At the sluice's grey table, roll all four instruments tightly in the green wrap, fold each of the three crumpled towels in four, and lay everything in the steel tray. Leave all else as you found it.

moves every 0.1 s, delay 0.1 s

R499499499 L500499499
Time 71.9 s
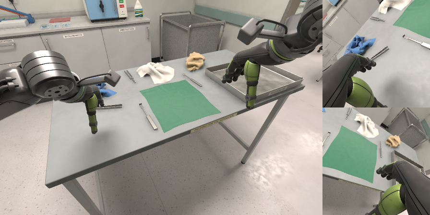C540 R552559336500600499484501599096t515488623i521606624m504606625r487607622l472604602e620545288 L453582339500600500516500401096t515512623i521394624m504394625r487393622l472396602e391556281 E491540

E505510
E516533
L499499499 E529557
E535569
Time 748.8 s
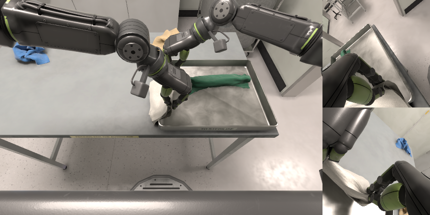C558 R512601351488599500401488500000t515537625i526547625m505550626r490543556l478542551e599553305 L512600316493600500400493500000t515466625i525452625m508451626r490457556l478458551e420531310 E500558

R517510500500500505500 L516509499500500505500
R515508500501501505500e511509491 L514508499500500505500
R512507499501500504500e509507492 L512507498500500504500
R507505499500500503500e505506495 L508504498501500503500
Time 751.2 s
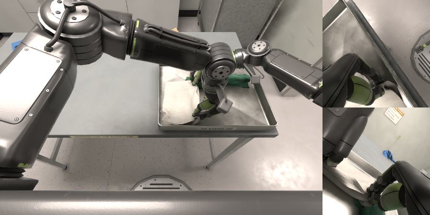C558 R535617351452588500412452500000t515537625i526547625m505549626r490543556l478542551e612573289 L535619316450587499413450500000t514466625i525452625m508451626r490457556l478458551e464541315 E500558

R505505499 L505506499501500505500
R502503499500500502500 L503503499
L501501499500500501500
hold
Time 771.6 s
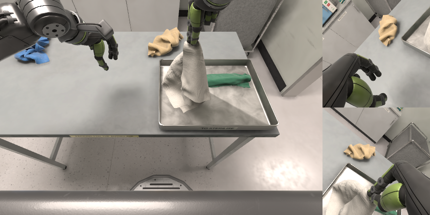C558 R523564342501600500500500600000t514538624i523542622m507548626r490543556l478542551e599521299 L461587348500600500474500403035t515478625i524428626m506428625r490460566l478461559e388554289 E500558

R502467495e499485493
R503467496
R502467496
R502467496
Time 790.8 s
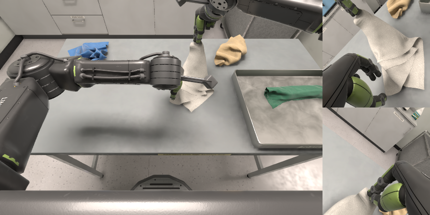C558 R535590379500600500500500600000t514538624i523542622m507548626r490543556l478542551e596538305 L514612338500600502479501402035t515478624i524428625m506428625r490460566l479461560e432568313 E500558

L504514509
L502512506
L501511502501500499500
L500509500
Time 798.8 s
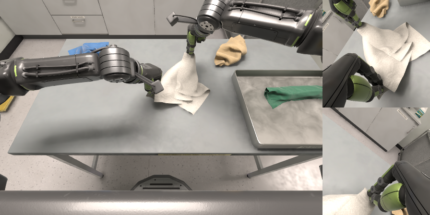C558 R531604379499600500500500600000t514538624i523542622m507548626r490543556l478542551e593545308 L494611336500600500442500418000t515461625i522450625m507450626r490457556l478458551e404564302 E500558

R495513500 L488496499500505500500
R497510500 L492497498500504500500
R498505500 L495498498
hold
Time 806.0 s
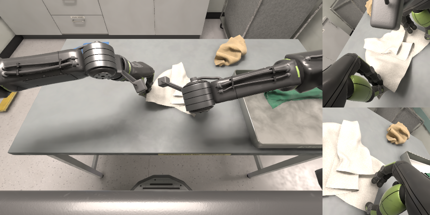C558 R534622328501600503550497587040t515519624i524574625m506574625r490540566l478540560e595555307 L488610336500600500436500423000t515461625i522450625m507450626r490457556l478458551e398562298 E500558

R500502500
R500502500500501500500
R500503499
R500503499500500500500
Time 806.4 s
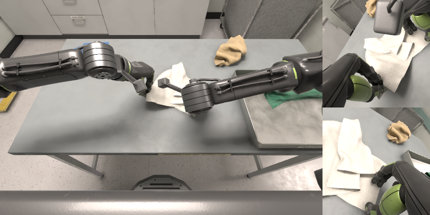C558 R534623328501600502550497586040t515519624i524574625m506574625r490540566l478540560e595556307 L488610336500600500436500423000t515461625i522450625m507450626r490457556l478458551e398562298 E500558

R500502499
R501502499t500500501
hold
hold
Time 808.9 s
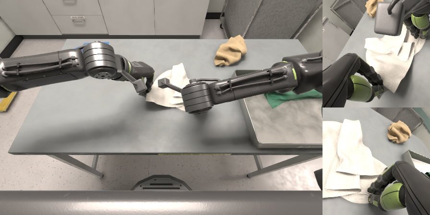C558 R534624328501600503550497586000t514536625i524548625m507549626r490540565l479540558e595557308 L488610336500600500436500423000t515461625i522450625m507450626r490457556l478458551e398562299 E500558

Rr500500497l501501498
Rl500500498
Rr500500497l500500498
Rr500500497l500500498
Rl500501498
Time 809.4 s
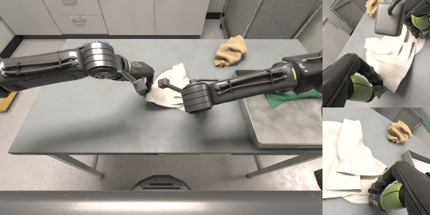C558 R534624328501600503550497586000t514537625i522548625m506549626r490540561l479540555e595557308 L488610336500600500436500423000t515461625i522450625m507450626r490457556l478458551e398562299 E500558

Rr500501497l500501498
Rl500501498
hold
Rr500501499l500501499
hold
Rr499502499
hold
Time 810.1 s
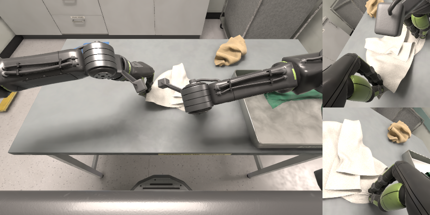C558 R534624328501600503550497586000t514537625i522548625m506549626r490542556l478542551e595557308 L488610336500600500436500423000t515461625i522450625m507450626r490457556l478458551e398562299 E500558

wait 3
R501499498
R501496498
R500493499
R500491499
R500490499
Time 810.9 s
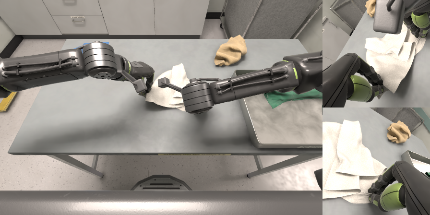C558 R534622328501600502550497586000t514537625i522548625m506549626r490543556l478542551e595556307 L488610336500600500436500423000t515461625i522450625m507450626r490457556l478458551e398562298 E500558

R500490499
R500491499e500491501
R501492499e501492500 Le500496501
R500494499
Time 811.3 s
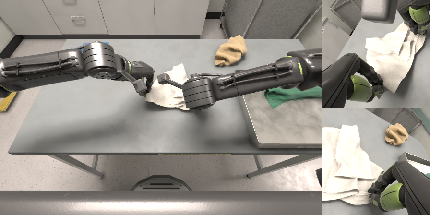C558 R534618328501600502550497586000t514537625i522548625m506549626r490543556l478542551e595553308 L488609336500600500436500423000t515461625i522450625m507450626r490457556l478458551e398562298 E500558

hold
hold
hold
R501496500500499500500 L500497499500501500500
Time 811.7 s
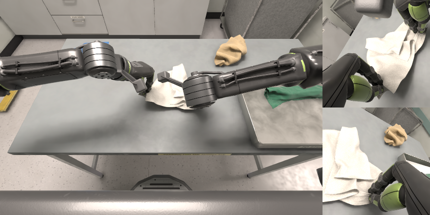C558 R534617328501600502550497586000t514537625i522548625m506549626r490543556l478542551e595552307 L488609336500600500436500423000t515461625i522450625m507450626r490457556l478458551e398561299 E500558

R501492500500498500500 L499494499500502500500
R502486501500497500500 L498489500500503500500
R503481503500495501500 L497485500500504500500
R504476504499494501500 L496481500500505500500
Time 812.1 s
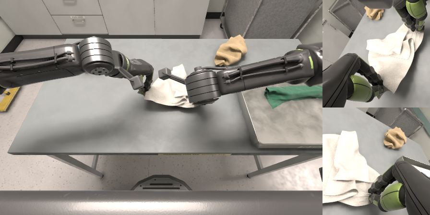C558 R534613328501600502547497588000t514537625i522548625m506549626r490543556l478542551e596550307 L488606336500600500433500425000t515461625i522450625m507450626r490457556l478458551e398560298 E500558

R504473505499493500500 L496478501500506500500
R504471505499493500500 L496477501500506500500
R504471505499493501500e511482490 L495477501500506500500
R504470505500493501500e512481489 L494477501500507501500
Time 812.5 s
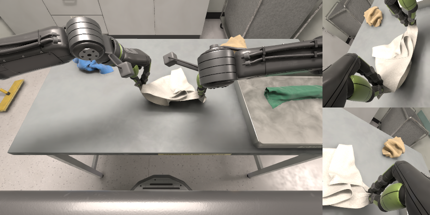C558 R536602331500600501538499593000t514537625i522548625m506549626r490543556l478542551e602544303 L486597337500600500427500431000t515461625i522450625m507450626r490457556l478458551e396555297 E500558

R504469504500493500500 L494475501500507500500
R505468504500493500500 L493472501500506500500
R505467504500494500500 L492470501500506500500
R505466504500495500500 L492469501500506500500
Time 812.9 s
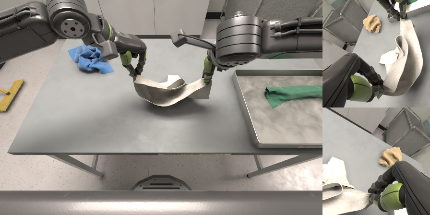C558 R538588333500600500528500596000t514537625i522548625m506549626r490543556l478542551e607536298 L483586338500600500421500439000t515461625i522450625m507450626r490457556l478458551e394550296 E500558

R505465504500495500500 L491468502500506500500
R505465504500495500500e507485490 L491468502500506500500
R506465504500495500500e507484489 L491468502500506500500
R506465504500495500500 L491468501500506500500
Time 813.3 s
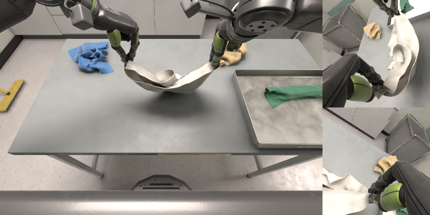C558 R540574336500600500520500598000t514537625i522548625m506549626r490543556l478542551e610531294 L479573339500600500416500446000t514461625i522450625m507450626r490457556l478458551e393546295 E500558

R505466503500495500500 L491469501500506501500
R505466502501495500500 L491468500500506501500
R505466502501495500500 L492467500500506500500e502487500
R505466501500495500500 L492466500500505500500e503485500
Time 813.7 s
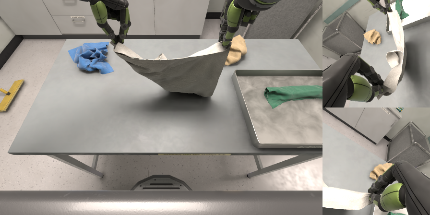C558 R542559337500600500513500599000t514537625i522548625m506549626r490543556l478542551e612526290 L475559340500600500411500454000t514461625i522450625m507450626r490457556l478458551e394541295 E500558

R504466500500495500500 L491466499500505500500e504486501
R504466500500495500500 L491467498500505500500e504488501
R504467501500495500500 L491468499500505500500e506487502
R504471500500495500500 L492470499500504500500
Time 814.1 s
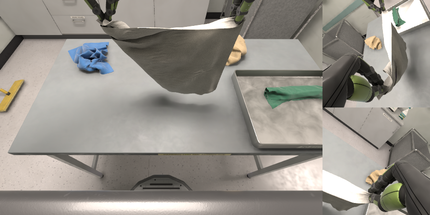C558 R544545338500600500505500600000t514537625i522548625m506549626r490543556l478542551e612521288 L471545340500600500408500461000t514461625i522450625m507450626r490457556l478458551e395535295 E500558

R504475500500496500500 L493474499500503501500
R503481500 L495482499500503501500
R502489499501499500500 L498489499
R501494499 L499495499
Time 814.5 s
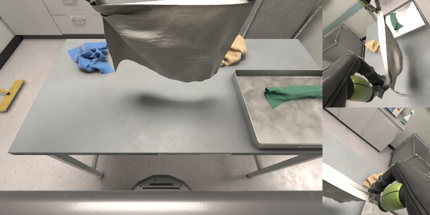C558 R546535339500600500501500600000t514537625i522548625m506549626r490543556l478542551e611518287 L469535340500600500406500466000t514461625i522450625m507450626r490457556l478458551e398530296 E500558

hold
hold
hold
hold
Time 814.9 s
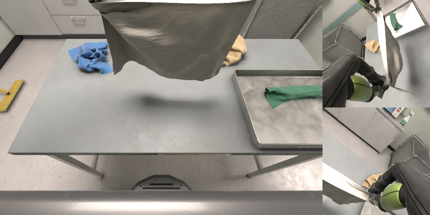C558 R546535339500600501500499600000t514537625i522548625m506549626r490543556l478542551e611518287 L468535340500600500406500466000t514461625i522450625m507450626r490457556l478458551e398529296 E500558

hold
hold
hold
hold
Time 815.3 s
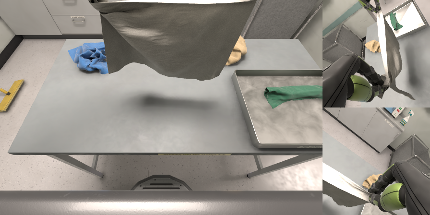C558 R546535339500600501500499600000t514537625i522548625m506549626r490543556l478542551e611518287 L468535340500600500406500466000t514461625i522450625m507450626r490457556l478458551e398529296 E500558

hold
hold
hold
hold
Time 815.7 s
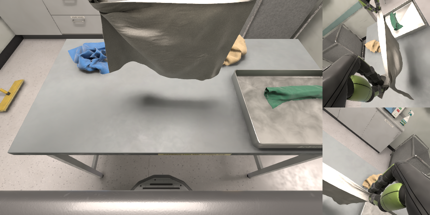C558 R546535339500600501500499600000t514537625i522548625m506549626r490543556l478542551e611518287 L468535340500600500406500466000t514461625i522450625m507450626r490457556l478458551e398529296 E500558

hold
hold
hold
hold
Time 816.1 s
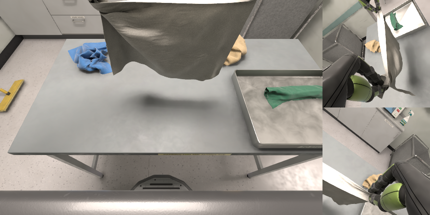C558 R546535339500600501500499600000t514537625i522548625m506549626r490543556l478542551e611518287 L468535340500600500406500466000t514461625i522450625m507450626r490457556l478458551e398529296 E500558

hold
hold
hold
hold
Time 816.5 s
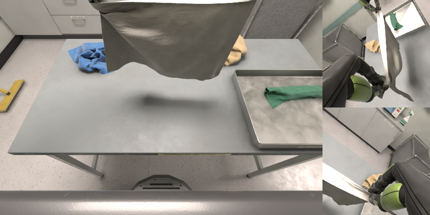C558 R546535339500600501500499600000t514537625i522548625m506549626r490543556l478542551e611518287 L468535340500600500406500466000t514461625i522450625m507450626r490457556l478458551e398529296 E500558

hold
hold
hold
hold
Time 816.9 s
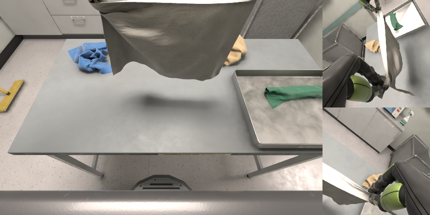C558 R546535339500600501500499600000t514537625i522548625m506549626r490543556l478542551e611518287 L468535340500600500406500466000t514461625i522450625m507450626r490457556l478458551e398529296 E500558

hold
hold
hold
R500501496 L500500496
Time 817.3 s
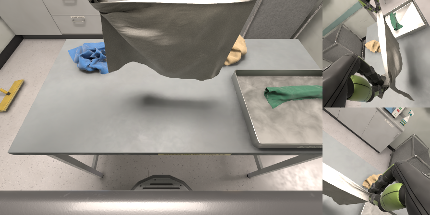C558 R546535339500600501500499600000t514537625i522548625m506549626r490543556l478542551e611518287 L468535340500600500406500466000t514461625i522450625m507450626r490457556l478458551e398529296 E500558

R501503493 L501503493
R502507488 L502507489
R503510484 L502510484
R504513480 L503513480
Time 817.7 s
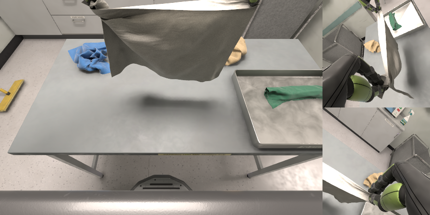C558 R546537335500600501500499600000t514537625i522548625m506549626r490543556l478542551e613518286 L469537337500600500406500466000t514461625i522450625m507450626r490457556l478458551e397530295 E500558

R505515478499500500500 L504514477
R505516477e512506488 L504515476
R504516477 L504516477
R504517478 L503517478e488506489
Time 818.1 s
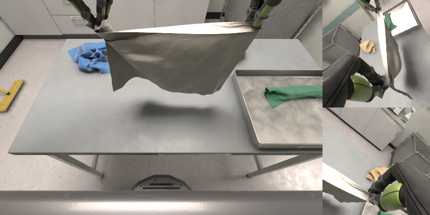C558 R548544326500600500500500600000t514537625i522548625m506549626r490543556l478542551e618521281 L471544328499600500406499466000t514461625i522450625m507450626r490457556l478458551e392534292 E500558

R504518479 L503518478
R502519481 L502519481
R501520485 L501521485
R501521492 L501521492
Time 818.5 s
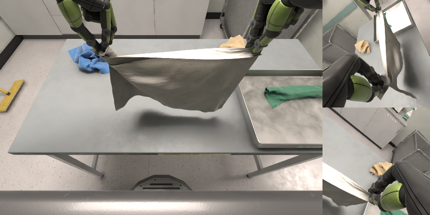C558 R550553318500600500500500600000t514537625i522548625m506549626r490543556l478542551e622525277 L472553319500600500406500466000t514461625i522450625m507450626r490457556l478458551e387537288 E500558

R501520499 L500520499
R500518508 L500518508
R500516516 L500516515
R500515521 L500514520
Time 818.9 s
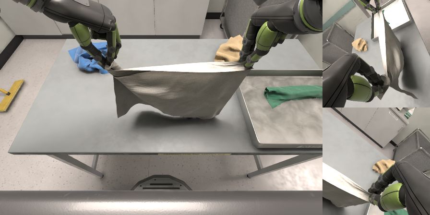C558 R550561320500600500500500600000t514537625i522548625m506549626r490543556l478542551e624529277 L472561321500600500406499466000t514461625i522450625m507450626r490457556l478458551e386541287 E500558

R500513523 L500513524501499500500
R500512524 L500512525
R500512524e496503507 L500512524500499500500
R500512524 L500512524500499500500
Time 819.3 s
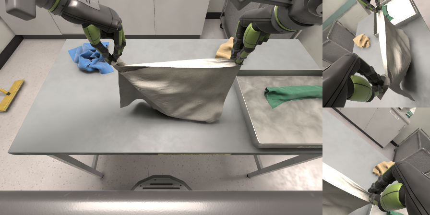C558 R550568330500600499500501600000t514537625i522548625m506549626r490543556l478542551e622533280 L472568331500600500406499465000t514461625i522450625m507450626r490457556l478458551e388545290 E500558

R500511524 L500512524501498499500e505503506
R500513524 L500513523
R501514523 L500514523501498500500
R501516522 L500516522
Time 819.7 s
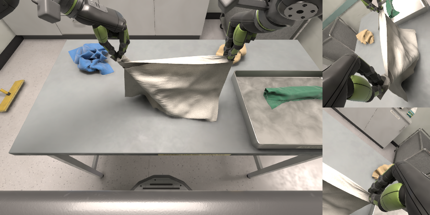C558 R550575341500600499500501600000t514537625i522548625m506549626r490543556l478542551e620535284 L472575342500600500407500463000t514461625i522450625m507450626r490457556l478458551e390548293 E500558

R500516521 L500516521500498500500
R500517521 L500517521500498500500
R500517521 L499517521501498500500
R500517520 L500517520501498500500
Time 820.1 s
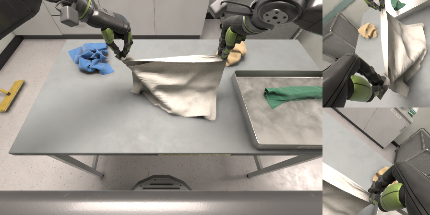C558 R550582351500600499500501600000t514537625i522548625m506549626r490543556l478542551e618539288 L472582352500600500408500460000t514461625i522450625m507450626r490457556l478458551e394551296 E500558

R500518520 L500518520500497500500
R500518520 L500518520500497500500
R500518520 L500519519501497500500
R500519519 L500519519501497500500
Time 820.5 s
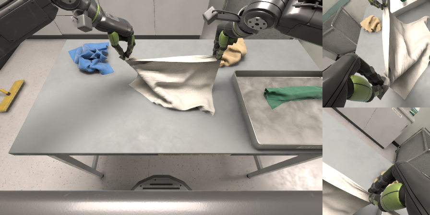C558 R550591360500600499500501600000t514537625i522548625m506549626r490543556l478542551e615543291 L472591361500600500410500456000t515461625i522450625m507450626r490457556l478458551e398555299 E500558

R501519518 L500520518500497500500
R500520517 L500519518500497500500
R500520518 L500520517501496500500e510506507
R500520518e490507509 L500520517501496500500e510507506
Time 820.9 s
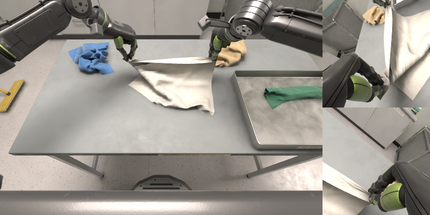C558 R550600368500600499500501600000t514537625i522548625m506549626r490543556l478542551e612547295 L472600369500600499412500452000t515461625i522450625m507450626r490457556l478458551e403559302 E500558

R500521517 L500520517500496500500e512509506
R500519517 L500520517500496500500e513509506
R500521515 L500522516501496500500e512510505
R500519513 L500519513501496500500e511508505
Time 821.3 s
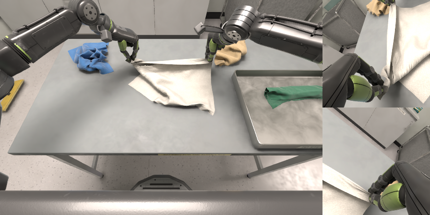C558 R550609376499600499500501600000t514537625i522548625m506549626r490543556l478542551e608550299 L472609377500600499415500447000t515461625i522450625m507450626r490457556l478458551e407561305 E500558

R500516511 L499516511500496500500
R500511507 L500511507
R500506504 L500506504501499500500
R500502502501500499500 L500501501501499500500
